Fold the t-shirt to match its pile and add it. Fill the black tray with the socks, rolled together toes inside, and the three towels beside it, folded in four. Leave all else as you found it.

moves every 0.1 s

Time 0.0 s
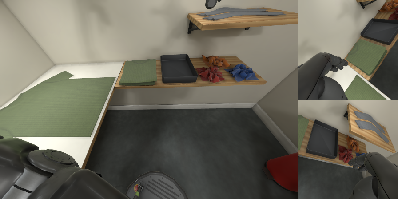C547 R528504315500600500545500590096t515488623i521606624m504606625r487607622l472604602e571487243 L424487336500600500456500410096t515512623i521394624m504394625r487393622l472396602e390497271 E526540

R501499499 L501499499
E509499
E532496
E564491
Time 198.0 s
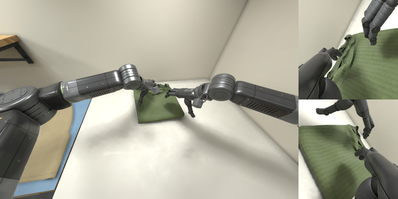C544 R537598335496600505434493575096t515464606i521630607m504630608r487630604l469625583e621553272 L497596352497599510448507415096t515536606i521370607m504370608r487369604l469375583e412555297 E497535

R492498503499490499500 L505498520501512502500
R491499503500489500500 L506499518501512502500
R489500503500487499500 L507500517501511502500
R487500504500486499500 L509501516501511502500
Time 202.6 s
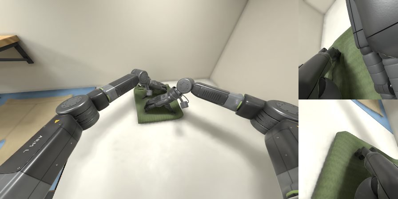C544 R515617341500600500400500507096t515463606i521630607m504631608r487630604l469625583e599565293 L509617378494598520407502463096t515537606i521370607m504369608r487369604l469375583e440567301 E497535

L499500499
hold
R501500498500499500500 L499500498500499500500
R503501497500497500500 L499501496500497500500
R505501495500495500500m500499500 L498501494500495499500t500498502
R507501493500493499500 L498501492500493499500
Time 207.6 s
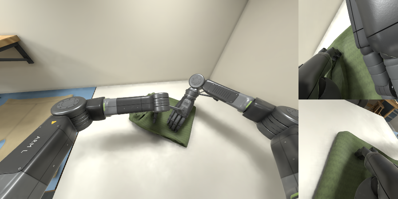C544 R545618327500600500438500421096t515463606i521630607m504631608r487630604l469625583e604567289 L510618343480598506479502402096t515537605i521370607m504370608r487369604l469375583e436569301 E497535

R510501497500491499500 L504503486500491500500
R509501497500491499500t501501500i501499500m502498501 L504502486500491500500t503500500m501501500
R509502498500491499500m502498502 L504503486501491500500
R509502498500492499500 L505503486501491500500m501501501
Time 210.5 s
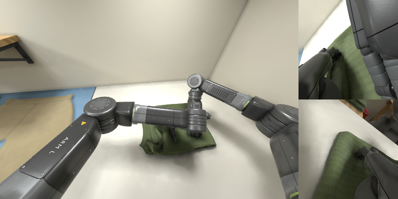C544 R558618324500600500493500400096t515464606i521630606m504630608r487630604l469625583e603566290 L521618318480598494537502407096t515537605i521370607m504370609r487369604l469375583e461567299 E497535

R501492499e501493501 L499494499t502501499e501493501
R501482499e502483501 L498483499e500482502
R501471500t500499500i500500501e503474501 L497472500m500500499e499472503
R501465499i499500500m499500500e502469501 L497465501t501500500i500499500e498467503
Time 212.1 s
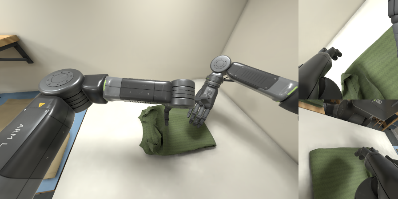C544 R561596322500600500442500419096t515463606i521630607m504630608r487630604l469625583e614548281 L515594327486599500506500400096t515537606i521371607m504370608r487369604l469375583e444544302 E497535

R501494496500515500500e510496488 L494492510500509498500
R500494496500515500500 L494493509500509498500
R500494497500515500500 L494494510500509498500
R500495497500515500500 L495495510500509497500
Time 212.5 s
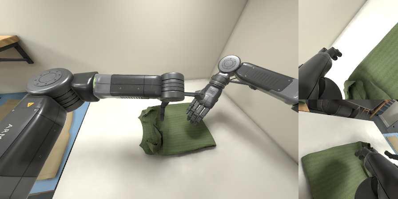C544 R562594321501600500426500433096t515463606i521630607m504630608r487630604l469625583e618548276 L513591331488599501493500400096t515537606i521371607m504370608r487369604l469375583e437544302 E497535

R500495498500515500500 L496495510500508497500
R501495498500515500500 L496495509500508498500
R500495498500515500500 L497496508500509498500
R500495498500516500500 L497496508500509498500
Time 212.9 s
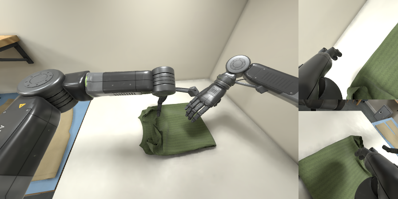C544 R562592320501600499413500450096t515463606i521630607m504630608r487630604l469625583e621548271 L512590335491600502481500402096t515537606i521371607m504370608r487369604l469375583e432545301 E497535

R499495499500516500500 L497496508500508498500
R499494499500515500500 L498496508500508499500
R499494499501515500500 L499496507500508499500
R499494499501515500500 L499496507499508499500
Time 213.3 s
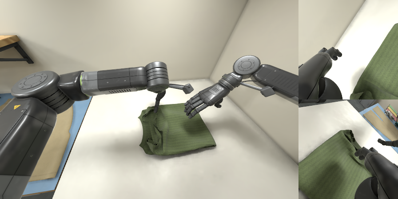C544 R562591320501600499406500467096t515463606i521630607m504630608r487630604l469625583e624548267 L512589338493600503471500404096t515537606i521371607m504370608r487369604l469375583e429545301 E497535

R499495499500515500500 L499496508499508498500
R498495499500515500500 L499497508500508498500e495500499
R498496500500515500500 L500497508500508499500
R498495500500515500500 L500496508500508499500
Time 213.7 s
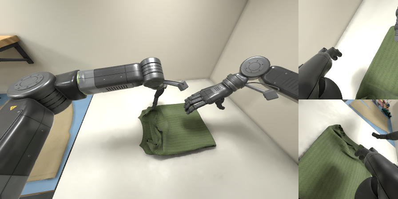C544 R562589321500600500401500488096t515463606i521630607m504630608r487630604l469625583e627548262 L512588342495600502460500408096t515537606i521371607m504370608r487369604l469375583e427546301 E497535

R499496499500515500500 L501496508500508499500
R498495499500515500500 L501497508499508498500
R498496500500515500500 L501497508499509498500
R497495500501516500500 L501497508500509498500
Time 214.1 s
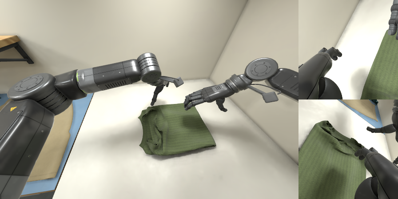C544 R562588321500600499400500509096t515463606i521630607m504630608r487630604l469625583e628548259 L513587345497600502450500413096t515537606i521371607m504370608r487369604l469375583e426547301 E497535

R497496500501516500500 L502498507500508499500
R498496500500515500500 L502498507500508499500
R498497500500515500500 L503498507500508499500
R497497501500515500500 L502498508499508499500
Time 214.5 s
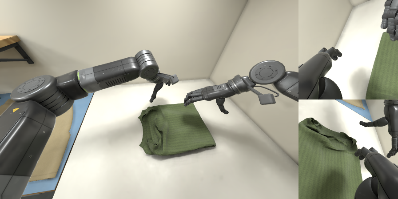C544 R561587321500600499406501533096t515463606i521630607m504630608r487630604l469625583e630548255 L514587349498600501439500421096t515537606i521371607m504370608r487369604l469375583e426549301 E497535

R496496501500515500500 L503498508499508499500
R497496501500515500500 L503498507500508498500
R497497501501514500500 L504498506500507498500
R497498500501512500500 L503498505500506499500
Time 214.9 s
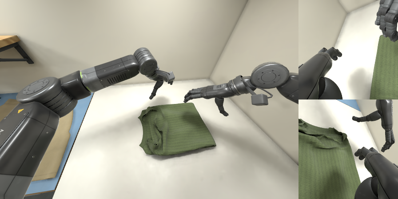C544 R560586322500600499414500552096t515463606i521630607m504630608r487630604l469625583e631548253 L516586353500600501431500428096t515537606i521371607m504370608r487369604l469375583e428550301 E497535

R497498500500509500500 L503498504500505500500
R498498500500507500500 L501499503500504500500
L500499501
R499499499
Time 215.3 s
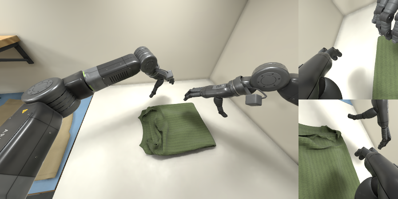C544 R559586323500600499420500560096t515463606i521630607m504630608r487630604l469625583e631548253 L517586354500600500427500432096t515537606i521371607m504370608r487369604l469375583e430551302 E497535

L500498499500500499500
hold
hold
Lt500499500i500500501
Lt500496504i500504505m500502502r500500501
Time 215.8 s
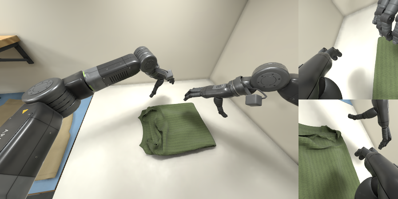C544 R560586323500600499420500560096t515463606i521630607m504630608r487630604l469625583e631548252 L517586354501600500427501432096t515537606i521370607m504370608r487369604l469375583e430551302 E497535

Lt500490509i500511510m500509508r500505505l501502503
Lt499482514i500519514m500513512r500510509l501506507
Lt501480513i500519512m500521514r500519514l502514514
Lt502486508m500516510r500514511l502517515
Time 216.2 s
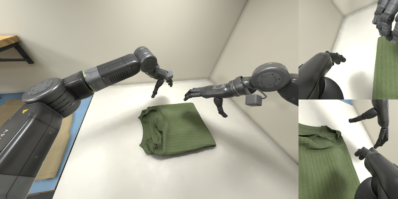C544 R560586323500600499420500560096t515463606i521630607m504630608r487630604l469625583e631548252 L517586354501600500427501432096t515520620i521387621m504383620r487379613l470381591e430551302 E497535

Lt501492503i500508503m500510505r500509506
Lt499497501i500503501m500504502r500508504
Ll500503502
Ll500502502
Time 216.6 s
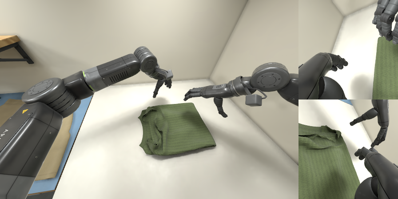C544 R560586323500600499420500560096t515463606i521630607m504630608r487630604l469625583e631548253 L517586354501600500427501432096t515513623i521394624m504393625r487392621l472394601e430551302 E497535

hold
hold
hold
hold
Rt500502503i500497503m500499501r500500501 Ll500498499
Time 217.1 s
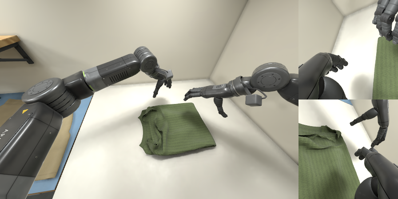C544 R560586323500600499420500560096t515463606i521630607m504630608r487630604l469625583e631548253 L517586354501600500427501432096t515512623i521394624m504394625r487393622l472397603e430551302 E497535

Rt502509509i500492508m500493506r500497504l501499502
Rt502516513i500480515m500485512r500491509l501494507
Rt499520513m500482513r500481514l501490511
Rt501516509m500488509r500485511l502483515
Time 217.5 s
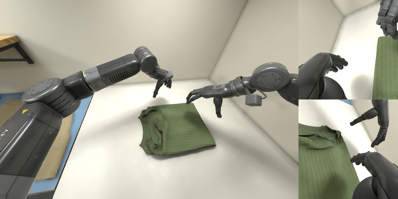C544 R560586323500600499420500560096t516481620i521612621m504615621r487618616l470617593e631548253 L517586354501600500427501432096t515512623i521394624m504394625r487393622l472396602e430551302 E497535

Rt502510505i500492504m500491505
Rt500505502m500493503r500492504l501491506
hold
hold
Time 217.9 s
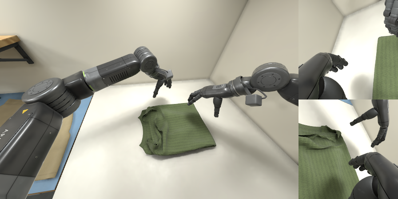C544 R560586323500600499420500560096t516488623i521606624m504606625r487607621l472602604e631548253 L517586354501600500427501432096t515512623i521394624m504394625r487393622l472396602e430551302 E497535

Rt499500500
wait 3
R498499499 L498499499
R498499500 L497499499 B500500499
R497499501 L496499500 B500500497
R496499501 L495499500500499500500 B499500496
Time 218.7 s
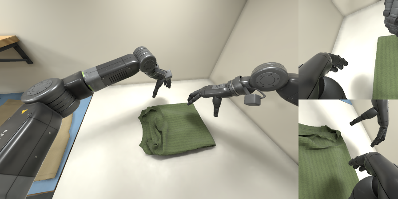C544 R559586323500600499420500560096t515488623i521606624m504606625r487607621l472602604e631548253 L516586355501600500427501432096t515512623i521394624m504394625r487393622l472396602e429551302 E497535

R495499501500499500500e498495505 L494499500 B499500495
R494498502 L493499500500499500500 B499500495
R493498503500498500500 L491498501500498500500 B499500493
R492499504 L490499502 B499500492
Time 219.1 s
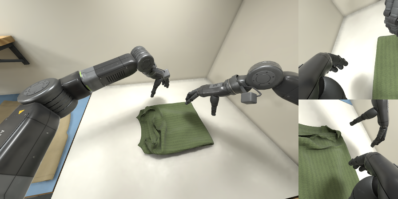C544 R557586324500600499419500558096t515488623i521606624m504606625r487607621l472602604e630547256 L514586355501600500429500430096t515512623i521394624m504394625r487393622l472396602e427551301 E497535

R491499504500498500500 L489499501500498500500e494497499 B499500491
R490498505501498500500 L488499501500498500500 B499499490
R489498505501498500500 L487498501500498500500 B498499489
R489499505500497500500 L487498501500498500500 B498500489
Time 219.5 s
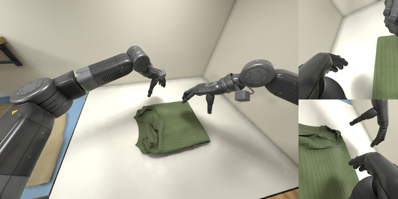C544 R553586327500600499417500556096t515488623i521606624m504606625r487607621l472602604e628546259 L509586356500600500430500428096t515512623i521394624m504394625r487393622l472396602e424550300 E497535

R488499506500497500500 L485498501500497500500 B498500488
R486498507500497499500 L482499502500497500500 B498500486
R485499507500497500500 L482499502500497500500 B498500485
R485499507500497500500 L482499502501497500500 B498499485
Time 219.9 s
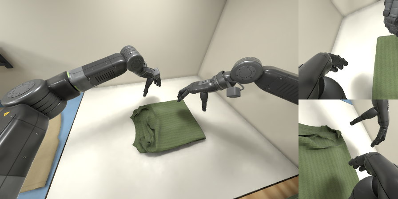C544 R548586330500600499415501552096t515488623i521606624m504606625r487607621l472602604e625545265 L503586357501600500433500425096t515512623i521394624m504394625r487393622l472396602e419551299 E497535

R484499507500497500500 L481499502500496500500 B498499484
R483498507501496500500 L480499502500496500500 B498500483
R482498507501496500500 L479498501500496500500 B497500482
R481498508500496500500 L476499501500496500500 B497499481
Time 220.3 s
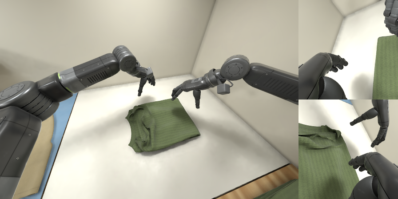C544 R542586333500600499412500548096t515488623i521606624m504606625r487607621l472602604e621544272 L495586358501600500438500422096t515512623i521394624m504394625r487393622l472396602e414551297 E497535

R481499507500496500500 L477499500500496500500e485498494 B497499480
R480500508500496500500 L477499501500496500500e485497494 B497500480
R479499508500496500500e485496518 L476499501500496500500 B497500480
R478498508500495500500e484496518 L474499500500495500500 B497500479
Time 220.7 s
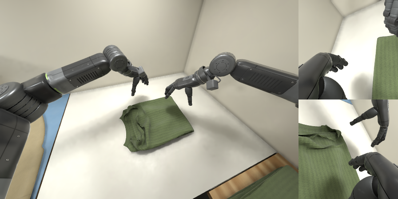C544 R534585336500600499410501543096t515488623i521606624m504606625r487607621l472602604e615543279 L486586359501600500442500418096t515512623i521394624m504394625r487393622l472396602e407550294 E497535

R478498508501495500500e484497517 L474498500500495500500 B497499478
R477499507501495500500e483498517 L473498499500495500500 B497499477
R476499507501495500500 L474499499500495500500 B497499477
R476499507500495500500 L473499498500495500500 B497500477
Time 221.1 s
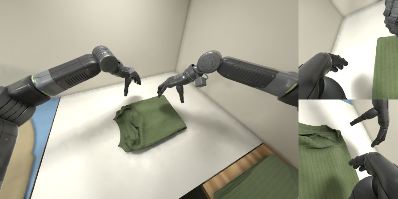C544 R525586340500600499407500536096t515488623i521606624m504606625r487607621l472602604e609542286 L475586359501600500448501414096t515512623i521394624m504394625r487393622l472396602e400551291 E497535

R475499507500495500500 L472499498500495500500 B496500477
R475499506500495500500 L471499498500495500500 B496500476
R475499505500495500500 L472499497500495500500 B496499476
R475499505500495500500 L472499496500495500500 B497499476
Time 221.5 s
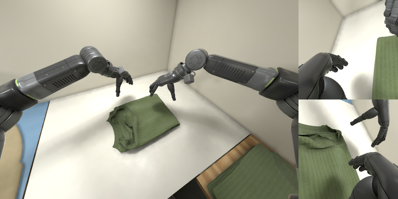C544 R515586343501600499404501529096t515488623i521606624m504606625r487607621l472602604e601542292 L464586358501600500454501411096t515512623i521394624m504394625r487393622l472396602e394551286 E497535

R474499506501495500500e476497515 L472499496500495500500 B497499475
R474499506501495500500 L471499496500495500500 B497500475
R474498505500495500500 L471499495500494500500 B496500475
R473498503500495501500 L471499493500494500500 B496499475
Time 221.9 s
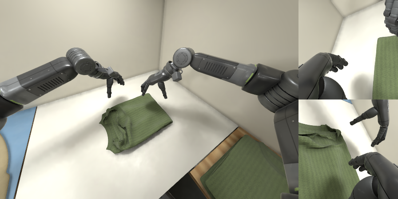C544 R505586346501600499403501522096t515488623i521606624m504606625r487607621l472602604e592542298 L453586357501600500461501408096t515512623i521394624m504394625r487393622l472396602e387552280 E497535

R474499502500494501500 L472499493500495500500 B496499475
R475500503500494500500 L473498493500495501500e486497486 B496500475
R474499503501495500500 L472499493500495501500 B496500474
R473498501501495500500e473499510 L472498492500495500500 B497499475
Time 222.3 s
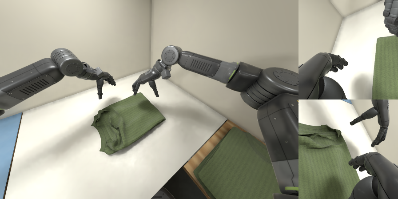C544 R494586347500600499401501515096t515488623i521606624m504606625r487607621l472602604e582543303 L442586354500600501468501405096t515512623i521394624m504394625r487393622l472396602e381552274 E497535

R474498501500495500500e474499508 L473499492500494500500 B497499476
R475499501500495500500e472499508 L475499492500494500500 B496499476
R475499501500495501500 L474499491500495500500 B496500475
R475498499501495501500 L474498490500495500500 B497500476
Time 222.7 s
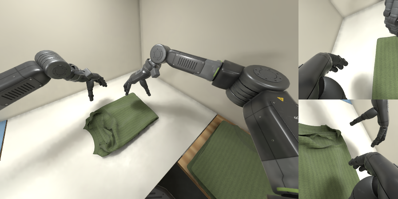C544 R484586348500600499400500508096t515488623i521606624m504606625r487607621l472602604e571542306 L431586352501600501475501403096t515512623i521394624m504394625r487393622l472396602e375552267 E497535

R476499499501495500500 L475499490499495500500 B497499477
R476500499500495500500 L476499490499495500500 B497499477
R477499499500495500500 L477498490500495501500 B497500477
R477499498500495500500 L477498489500495501500 B497500477
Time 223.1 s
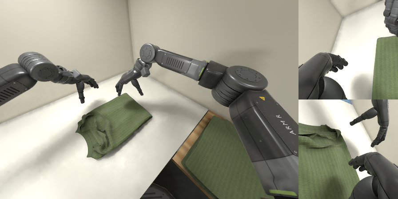C544 R474586348501600499400501501096t515488623i521606624m504606625r487607621l472602604e561544307 L421586348500600500482500402096t515512623i521394624m504394625r487393622l472396602e371553260 E497535

R477499497500495500500 L477499489500495500500 B496499478
R479499497500496501500 L479498489500496500500 B496499479
R480498497501496501500e476499500 L481498489500496500500 B497500480
R480499497501496500500 L481498489500496500500 B497500480
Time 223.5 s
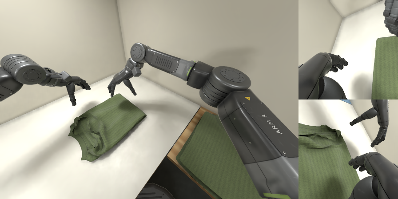C544 R465586347500600499400500495096t515488623i521606624m504606625r487607621l472602604e552544308 L412586344500600500488500401096t515512623i521394624m504394625r487393622l472396602e368553254 E497535

R480499497500496500500 L481500490500496500500 B497499481
R481499496500496500500 L482499489500496500500 B498499481
R483498497500496500500 L484498489500496500500 B498500482
R484499497500496500500 L484498490500496500500 B498500483
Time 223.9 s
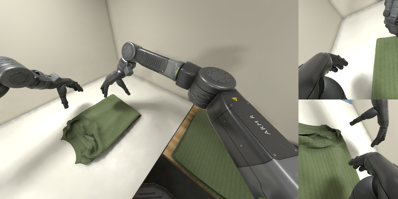C544 R458586347501600499401501490096t515488623i521606624m504606625r487607621l472602604e543545306 L405586341501600501493501400096t515512623i521394624m504394625r487393622l472396602e366553248 E497535

R484499496500496500500 L484499490500497500500 B497500484
R485499496501497500500 L486499490500497501500 B497500485
R486499495501497500500 L487498490500497501500 B498499485
R487498496501497501500 L488498491500497500500 B499499486
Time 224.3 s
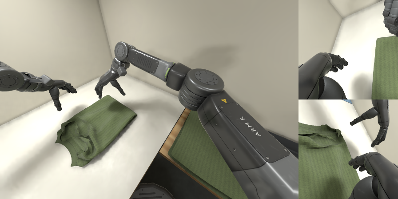C544 R451586345501600500401501484096t515488623i521606624m504606625r487607621l472602604e535545305 L399586337500600501498501400096t515512623i521394624m504394625r487393622l472396602e364553243 E497535

R489499497500498501500 L489499492500497500500 B498500488
R489499497500498500500 L490499492500497500500 B498500489
R489499495500498500500 L490498492 B498500489
R491498496500498500500 L492498493500498500500 B499500490
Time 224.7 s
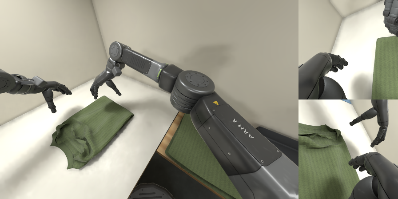C544 R447586344501600499402500482096t515488623i521606624m504606625r487607621l472602604e529546303 L395586334500600501501501400096t515512623i521394624m504394625r487393622l472396602e363553239 E497535

R493499497500498500500 L494498494 B499500492
R494499497500498500500 L494499495500498500500 B499499493
R495499497 L495499495 B499499493
R496498497501499500500 L496498495500499500500 B499500494
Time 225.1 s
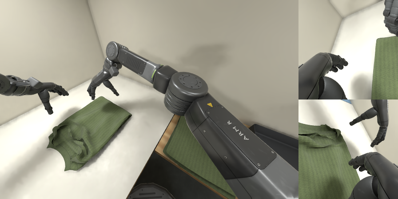C544 R444586344501600499402500479096t515488623i521606624m504606625r487607621l472602604e524546301 L392586332501600501503501400096t515512623i521394624m504394625r487393622l472396602e363553236 E497535

R497498497 L497498496500499500500 B499500496
R497499497500499500500 L497499497 B500500497
L499499498
R500499498 L500498499 B500500499
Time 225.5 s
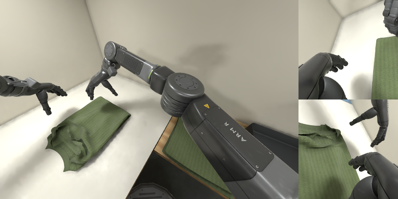C544 R442586344501600499402501478096t515488623i521606624m504606625r487607621l472602604e521546300 L391586331501600500504500400096t515512623i521394624m504394625r487393622l472396602e363553235 E497535

R501499498
hold
hold
hold
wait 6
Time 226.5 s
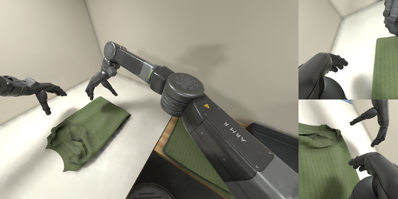C544 R442586343501600499402501478096t515488623i521606624m504606625r487607621l472602604e521546300 L390586331501600500504500400096t515512623i521394624m504394625r487393622l472396602e363553235 E497535

hold
E506501
E525503
E550505
E566507
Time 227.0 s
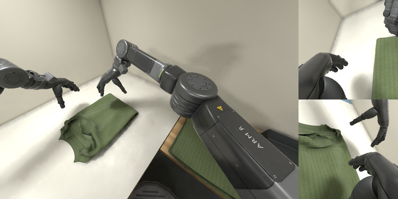C545 R457586349501600499400501490096t515488623i521606624m504606625r487607621l472602604e530545297 L404586344501600500492500400096t515512623i521394624m504394625r487393622l472396602e365553252 E504536

E561506
hold
hold
hold
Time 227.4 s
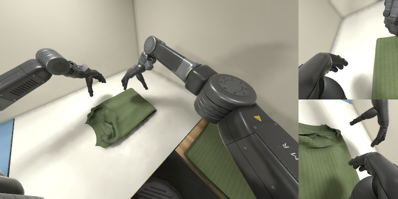C546 R477585355500600499400501507096t515488623i521606624m504606625r487607621l472602604e541545291 L425585358501600500476500403096t515512623i521394624m504394625r487393622l472396602e371552274 E514537

hold
hold
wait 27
R504498498500503500500t500505501i500495501m500495500r500494500l500495503 L502498501500501500500t500490502i500510502m500505500r500505500l500503502
R507499496500507500500t500510501i500490501m500489500r500489500l500490505 L504498504500503500500t500485502i500516502m500511500r500510500l500508504
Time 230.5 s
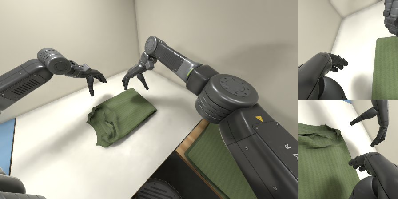C546 R479585355501600499400501509096t515489623i521605625m504605625r487606621l472600604e542545291 L425585359501600500475500403096t515511623i521396624m504395625r487394622l472396602e371552275 E514537

R511499495500511500500t500511501i500488501m500488500r500487500l500489505 L506499507500505500500t500485501i500515501m500512500r500511500l500509505
R513499494500514500500t499513500i500488500m500488500r500487500l500489503 L508499508500506500500t500489500i500511500m500512500r500511500l500508504
R513499495501515500500t499512500i500488500m500488500r500487500l500488501 L508499509500506500500t500491500i500510500m500512500r500511500l501506503
R512499495501515501500t500512500i500488500m500488500r500487500l500489500 L508499509501506500500t500489500i500512500m500512500r500511500l501509502
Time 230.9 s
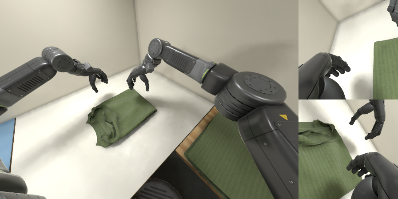C546 R483585354501600499404501526070t515504624i521589625m504590625r487589621l473584610e556544291 L428585362501600500468500405066t515494625i521414626m504410625r487409622l472406608e373553278 E514537

R512500494500515501500t500513500i500488500m500488500r500488500l500490499 L508500509501506500500t500488500i500511500m500512500r500511500l500511502
R513500494500515500500t500511500i500488500m500488500r500488500l500490500 L509500509500506500500i500512500m500512500r500512500l500512501
R512500495500515500500t500510500i500488500m500488500r500488500l500495500e519488495 L509500508500506501500t500491500i500511500m500512500r500512500l500512500
R511500495500515500500t500509500i500493500m500489500r500495500l500495500 L509500508500506501500t500491500i500506500m500511500r500512500l500511500
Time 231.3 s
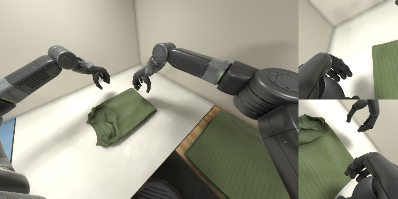C546 R487586352500600500411501546041t515518624i521573626m504574625r487573621l473572609e566541289 L431586366501600500460500409039t515482625i521429626m504426625r487424622l473421610e375553282 E514537

R511500495500515500500t500508500i500495500m500495500r500495500 L508500508500506500500t500492500i500504500m500505500r500506500l500509500
R511500495500515500500t500503500i500497500m500496500r500497500l500498500 L509500508500506500500t500496500i500501500m500504500r500505500l500504500
R510500496501515500500i500499500m499500500 L509500507501506500500t500498499i500502499l500502500
R509501495501515500500t500504499i500496499m500497500 L510500507501506500500i500500499
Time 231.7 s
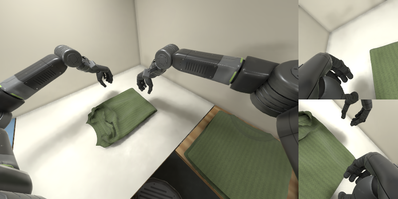C545 R491587351500600500423500563029t515524624i521568625m504568625r487568621l472570609e572536287 L434587370500600500452500412027t515474625i521433625m504432625r487432622l472429609e378554286 E514537

R509501495500515500500t500502500i500499500m500499500e504483495 L509501507501506500500l500501500
R508501495500515500500t500505499i500497499e502483495 L509501507500507500500i500499500
R507500496500515500500t500500501i500501500 L509501507500507500500i500500501
R506501495500516500500t500499500 L510500507500506500500
